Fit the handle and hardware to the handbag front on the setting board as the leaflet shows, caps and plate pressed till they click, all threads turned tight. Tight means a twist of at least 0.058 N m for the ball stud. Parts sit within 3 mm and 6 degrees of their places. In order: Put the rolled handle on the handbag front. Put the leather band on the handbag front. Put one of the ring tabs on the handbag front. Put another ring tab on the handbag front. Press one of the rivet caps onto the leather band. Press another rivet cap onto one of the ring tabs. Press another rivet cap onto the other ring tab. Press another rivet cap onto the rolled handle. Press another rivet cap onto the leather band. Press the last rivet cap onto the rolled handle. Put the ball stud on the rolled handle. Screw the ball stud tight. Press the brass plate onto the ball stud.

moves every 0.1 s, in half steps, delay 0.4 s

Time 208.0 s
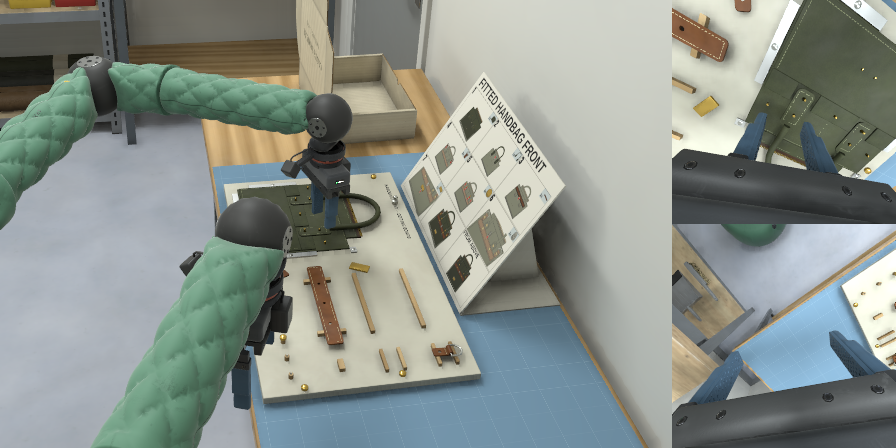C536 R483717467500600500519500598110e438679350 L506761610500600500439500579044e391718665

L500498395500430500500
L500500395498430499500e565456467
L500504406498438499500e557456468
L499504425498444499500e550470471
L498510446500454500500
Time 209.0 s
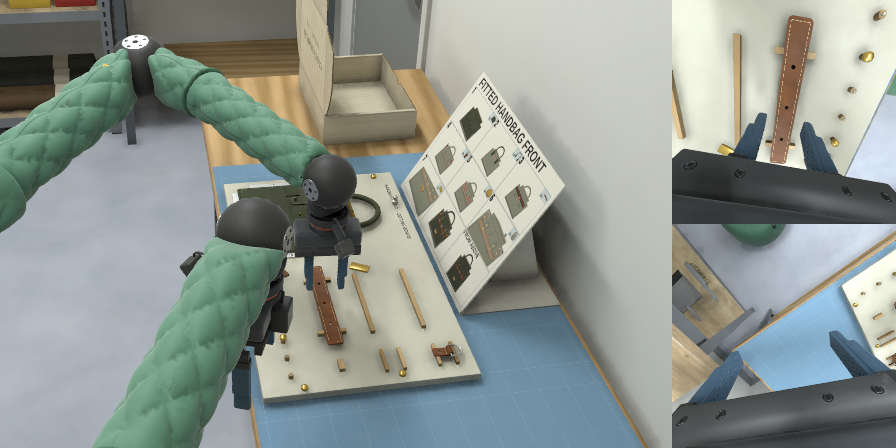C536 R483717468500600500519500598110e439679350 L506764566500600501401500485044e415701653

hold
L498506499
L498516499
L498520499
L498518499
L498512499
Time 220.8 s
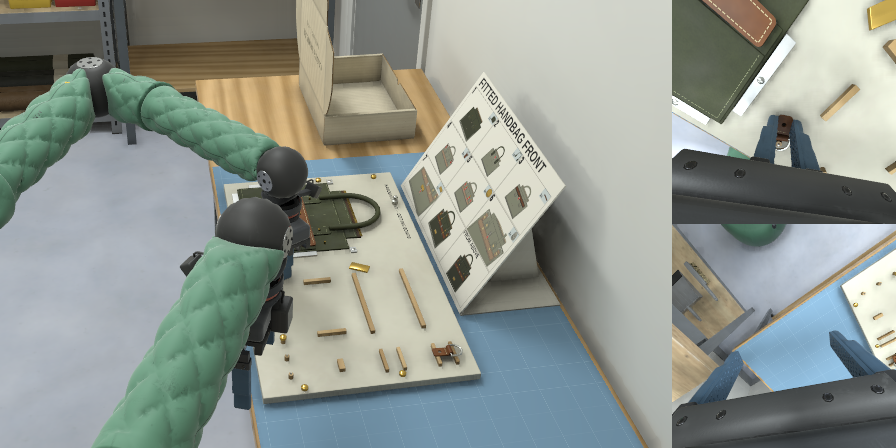C536 R483717468500600500519500598110e438679350 L487770586500600500565500424017e388720666

L508470513500432500500
L512478518500432500500
L517484521501432498500
L519490525500434500500
L519494525500434500500
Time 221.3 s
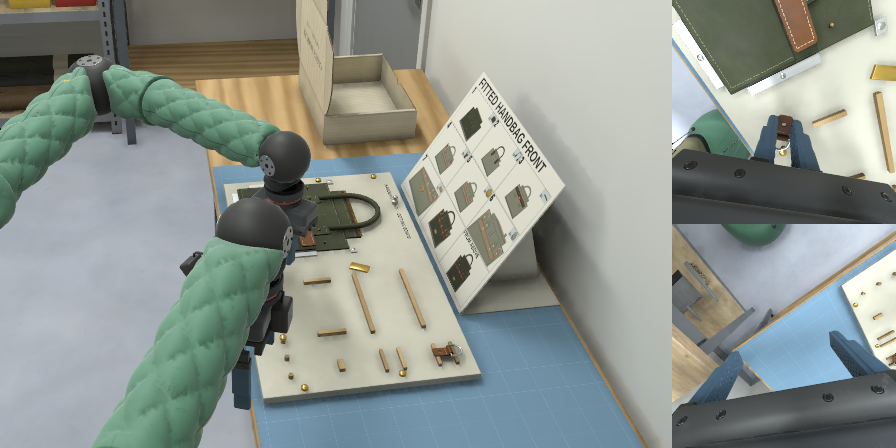C536 R483717467500600500519500598110e438679350 L488763588500600500594500466017e389719666

L519496525502434501500
L518498524503434499500
L519498525501432498500
L519496525500432500500e511488495
L521496526500432500500e512486493
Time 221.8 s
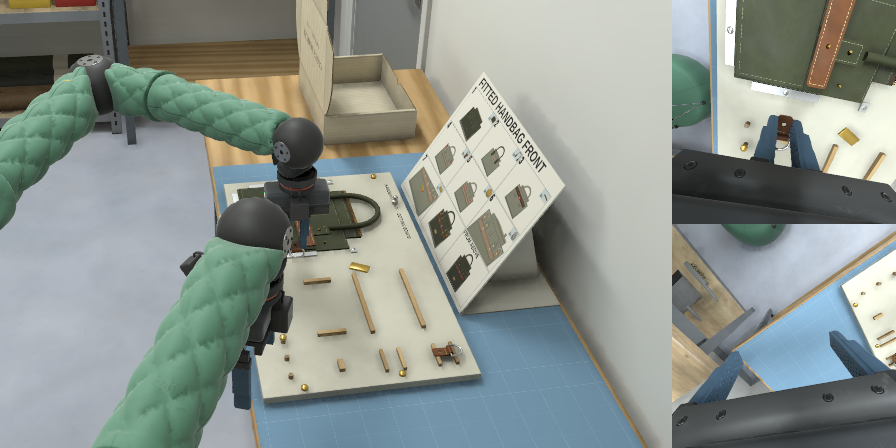C536 R483717468500600500519500598110e438679350 L494761595499600500596500528017e390719665

L519496525501434498500e513488494
L519500525501432498500
L518502524500434500500
L519506525500432500500
L517506521501436498500
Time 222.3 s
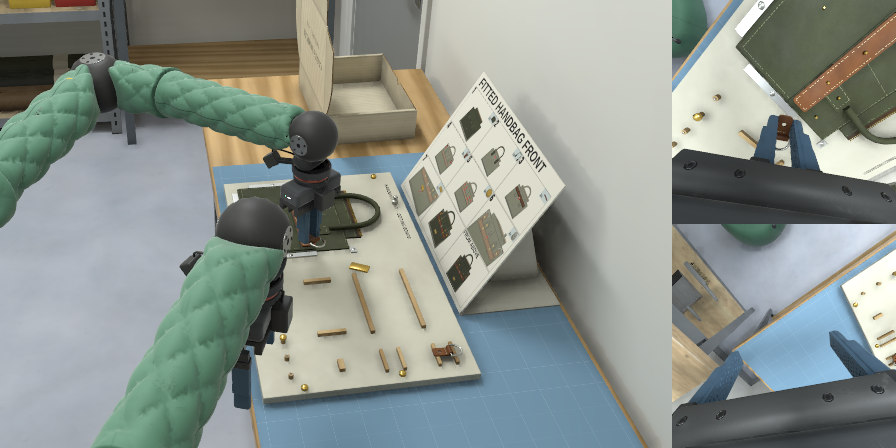C536 R483718468500600500519500598110e438679350 L500762602499600500559500581017e391717665

L515506517501440498500
L510508514500448500500
L506506509500460500500
L504502505501474498500
L501498503501488498500
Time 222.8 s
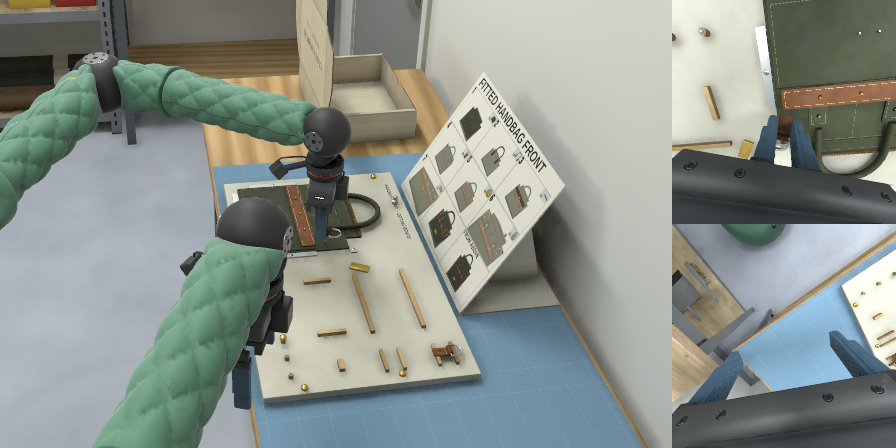C536 R483717468500600500519500598110e438679350 L505764609499600500502500600017e392717665

hold
hold
L497496498500500500500
L497498498
L498506499
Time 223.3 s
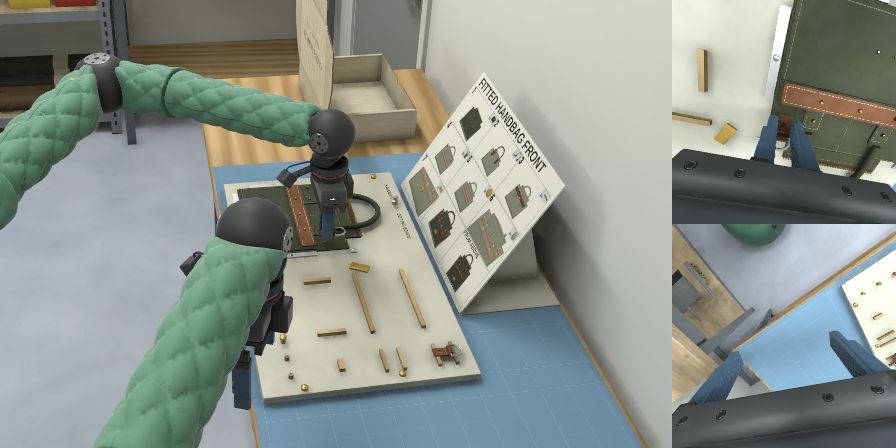C536 R483717468500600500519500598110e438679350 L507765610500600500481500598017e393717665

L499514497
L498514496
L497510498
L497504498
L497502498
L498502499
L498504499
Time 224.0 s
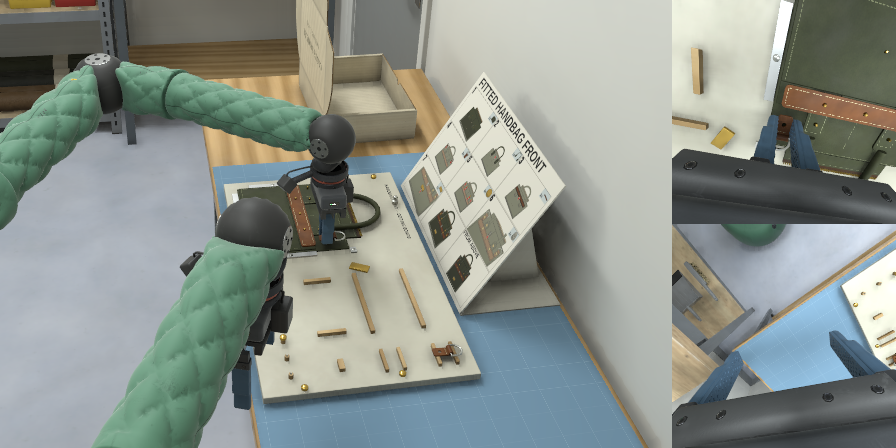C536 R483717468500600500519500598110e438679350 L507769610500600500481500598017e393718665

L498504499
L497502498
hold
hold
hold
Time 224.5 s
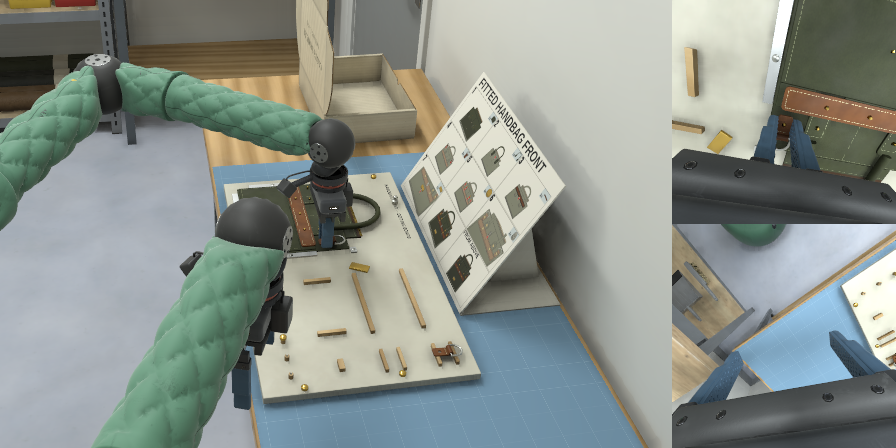C536 R483717468500600500519500598110e438679350 L507771610499600500481500598017e393718665

L498496499500500500515
hold
hold
hold
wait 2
L498490499
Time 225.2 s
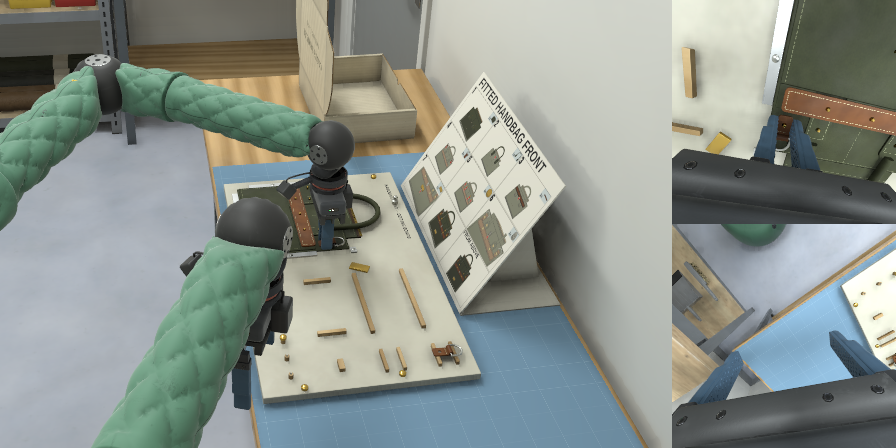C536 R483717468500600500519500598110e438679350 L507771610500600500481500598032e392718665

L498478499
L499462494
L502448489
L517452471
L537466441500502500500e569450472
L549482419e586438461
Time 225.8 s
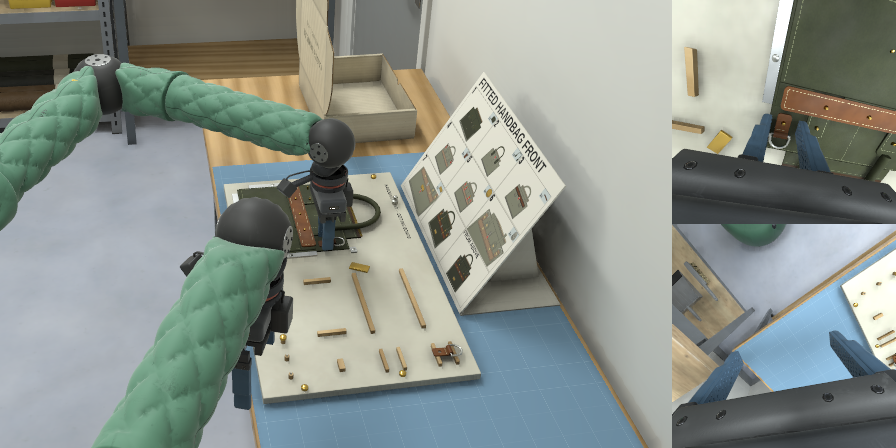C536 R483717468500600500519500598110e438679350 L507769610500600500481500598032e393717665

L555490414e589446456
L553496413e590454452
L553498413e586456449
L553496413498502499500e588460443
L552498414e585466441
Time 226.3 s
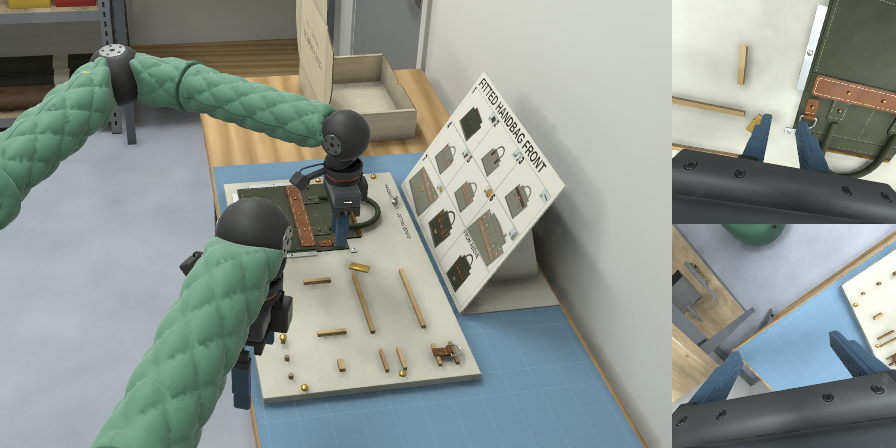C536 R483718467500600500519500598110e438679350 L516760596499600500482500598032e408706658

L552496414e585470437
L555496414e587472431
L552498414e580476431
L552498414499502497500
L554496416
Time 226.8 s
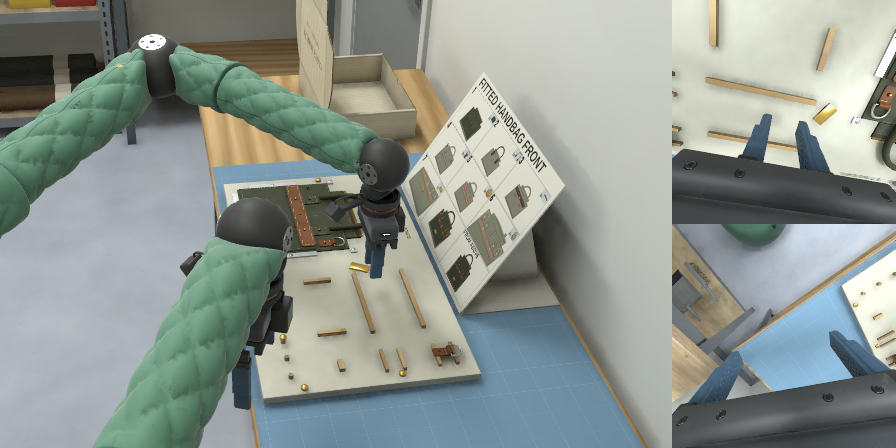C536 R483717468500600500519500598110e438679350 L531761573499600500483500598032e429696643

L554496416
L549500419500502500500e573494419
L539506434e558496431
L525508454
L515510469
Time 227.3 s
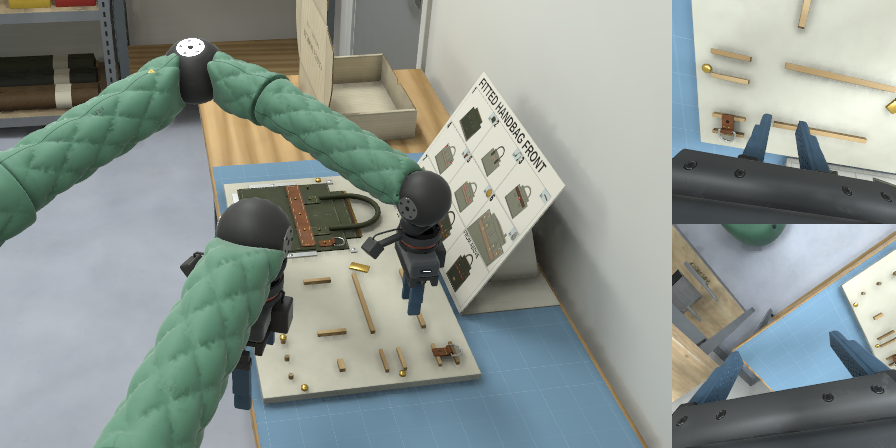C536 R483717468500600500519500598110e438679350 L548761547499600500483500599032e448690625

L511508481
hold
hold
hold
hold
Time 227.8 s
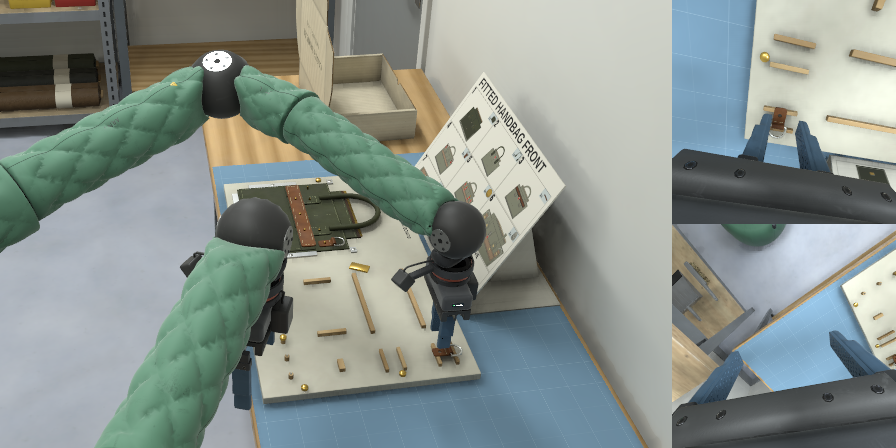C536 R483717468500600500519500598110e438679351 L555764536499600500484500599032e457690614

hold
hold
L496496499
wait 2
L498496499
L498498499
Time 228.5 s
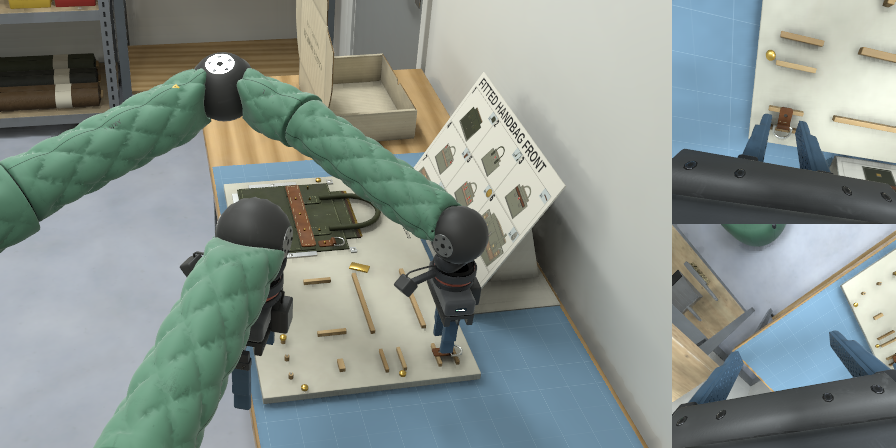C536 R483717467500600500519500598110e438679351 L555764535499600500484500599032e457690614

L498504499
L497512501501498498500
L497518501501496498500
L496520499
L496516499500498500500
L498508499500498500500
L498502499
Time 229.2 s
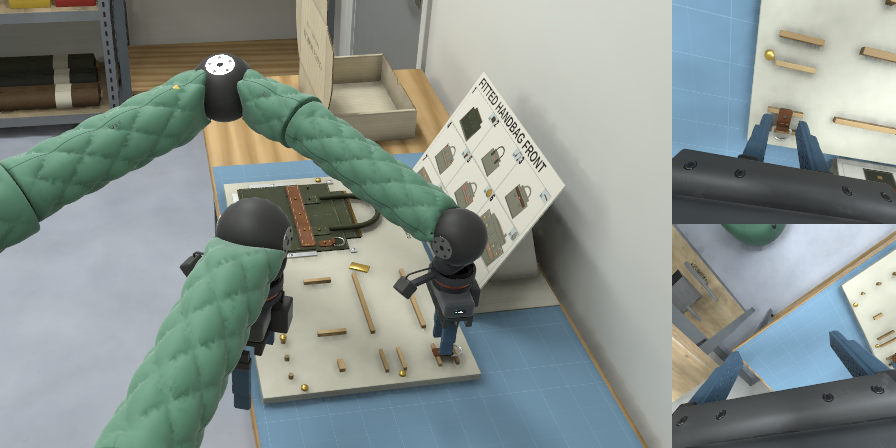C536 R483717468500600500519500598110e438679351 L555767536500600500483500599032e457691615

hold
hold
L498496499500500500468
hold
hold
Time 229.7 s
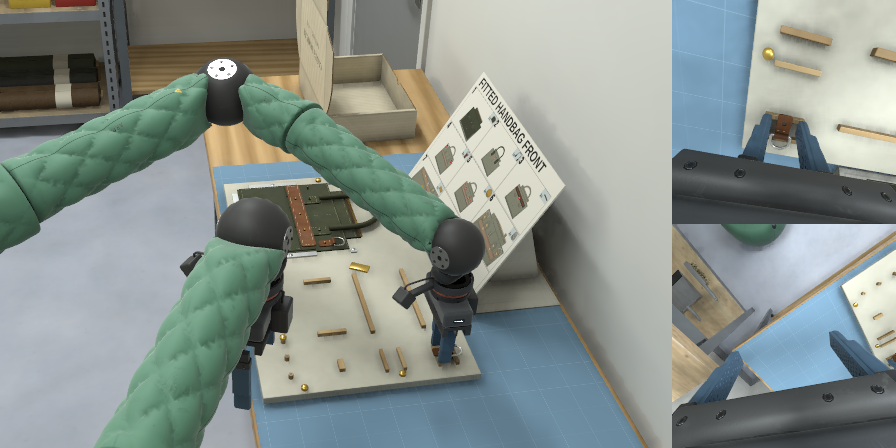C536 R483717468500600500519500598110e438679351 L555770536500600500482500598032e457692615

L497496498
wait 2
L498490499e509498487
L498476499
L495462504
L489452512
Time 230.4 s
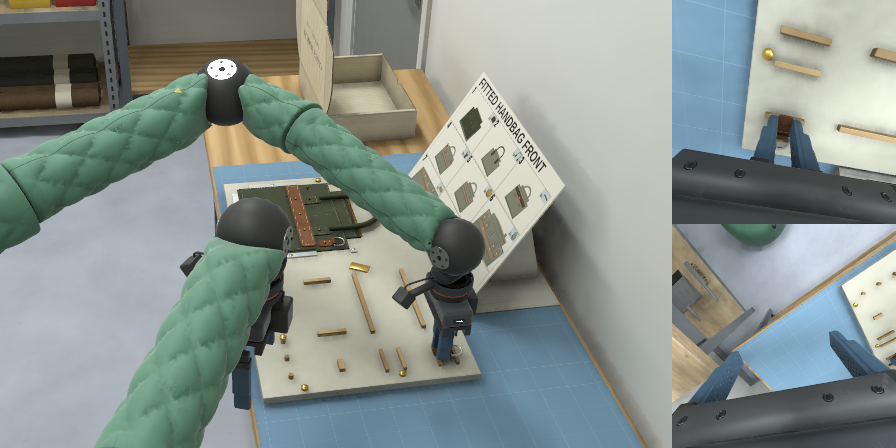C536 R483717468500600500519500598110e438679351 L555770536500600500482500598017e457692615

L480456534
L467470564e469504539
L456486584e455508554
L454492592e450514558
L454498592e451522556
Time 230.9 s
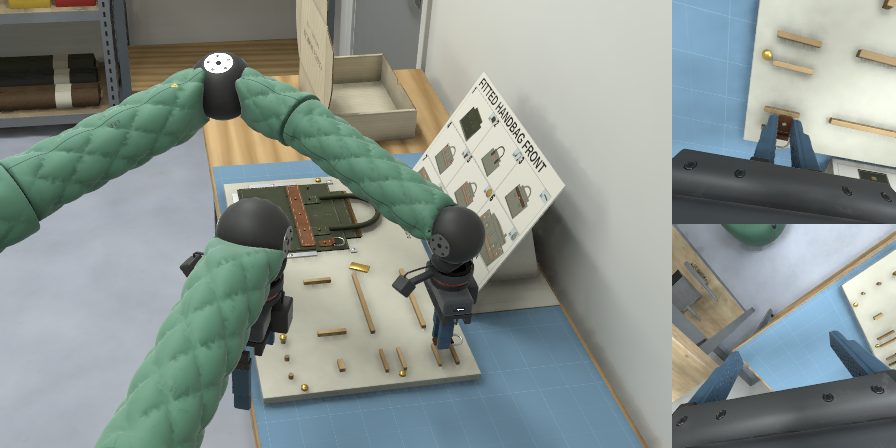C536 R483717467500600500519500598110e438679351 L553762540500600500482500598017e454689618

L455498590e450524553
L453498589e447524551
L453496589e446526548
L455496590e446528546
L455498590e445528543
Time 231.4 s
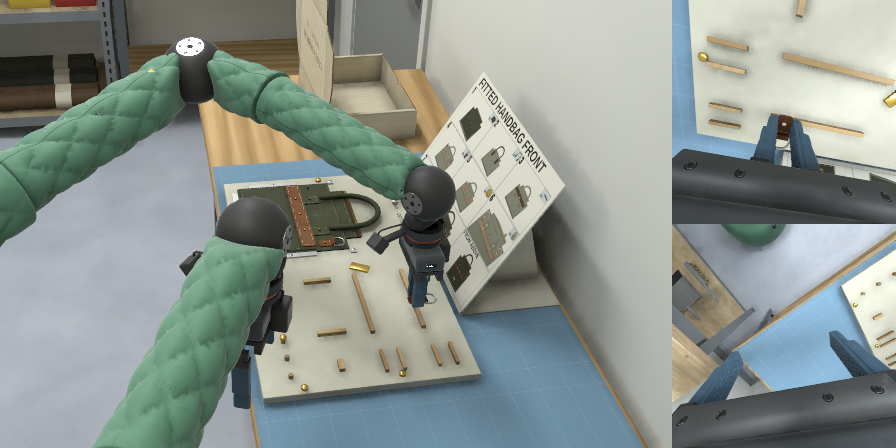C536 R483717468500600500519500598110e438679350 L543760562500600500482500598017e437693636

L454496592e443530542
L453496589e443532539
L454496592e442534536
L455498590e446534531
L455498590e445532528
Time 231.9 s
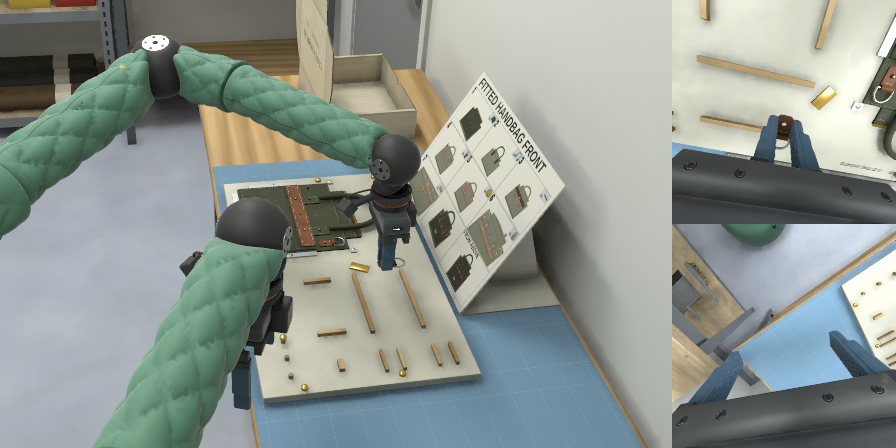C536 R483717468500600500519500598110e438679350 L531761587500600500482500598017e419701651

L454496592
L453496589
L454496587
L454498592
L454496592
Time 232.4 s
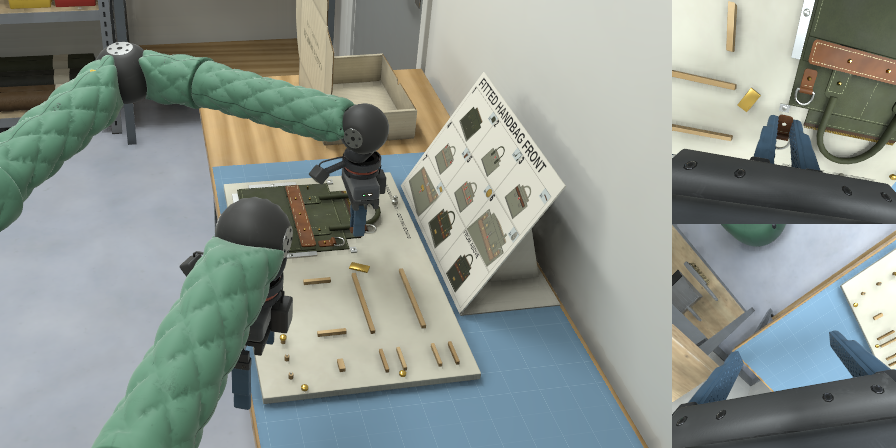C536 R483717468500600500519500598110e438679350 L518761615500600499482501598017e400712662

L454498587
L454498592
L459502581
L467508564
L475514546
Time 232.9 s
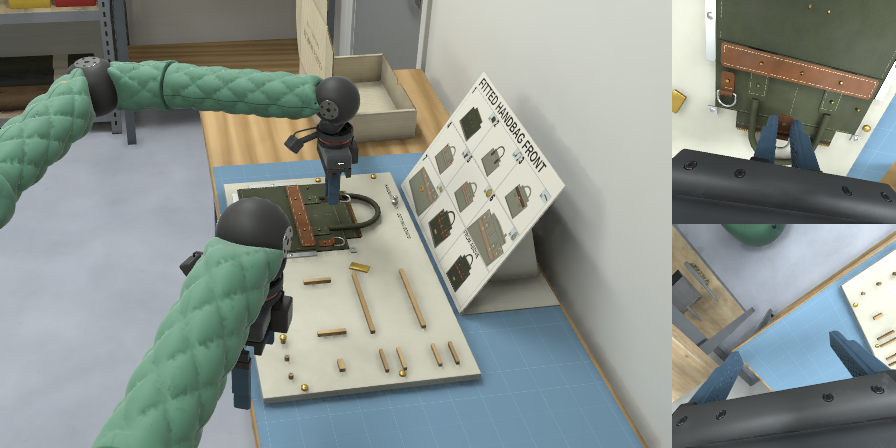C536 R483717468500600500519500598110e438679350 L507761637500600500482500598017e383723667

L482514531
L489510517e498508499
hold
hold
L498496499
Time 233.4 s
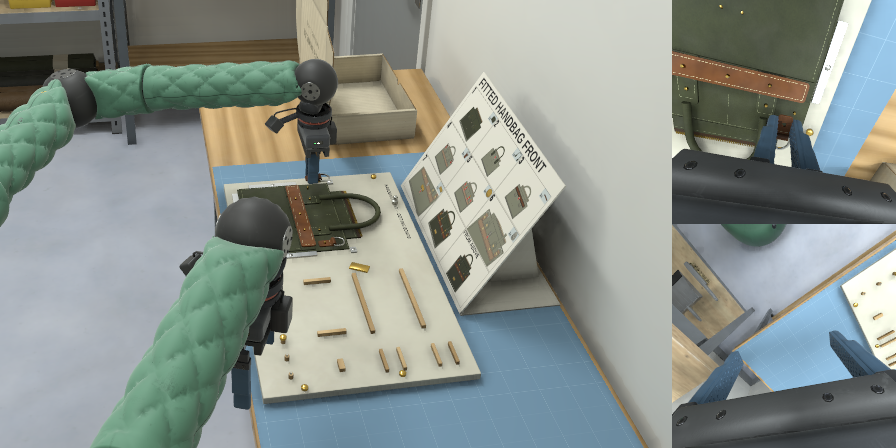C536 R483717468500600500519500598110e438679350 L498764656500600500482500598017e374730669

L498496499
L498502499500498500500
L498512496
L498516496
L497512498
L498506499
